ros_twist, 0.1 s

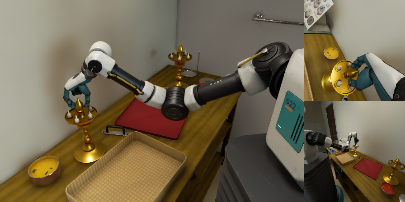R 610 -415 252, -1 -1 -100, 99 -13 -1, 33, tips 15 23 124, 23 70 125, 6 70 125, -10 39 63, -22 39 57. Base. Camera 420 342 728, -10 -84 -54, -99 13 -2

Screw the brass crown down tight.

twist: {linear: {x: 0.001, y: -0.007, z: 0.001}, angular: {x: -0.03, y: -0.02, z: 1.86}}
gripper: {position: 0.025}
thumb: {thumb_x: 0.000, thumb_y: 0.000, thumb_z: 0.000}
index: {index_x: 0.000, index_y: 0.000, index_z: 0.000}
middle: {middle_x: 0.000, middle_y: 0.000, middle_z: 0.000}
ring: {ring_x: 0.000, ring_y: 0.000, ring_z: 0.000}
little: {little_x: 0.000, little_y: 0.000, little_z: 0.000}
cmd_vel: {linear: {x: 0.000, y: 0.000}, angular: {z: 0.00}}
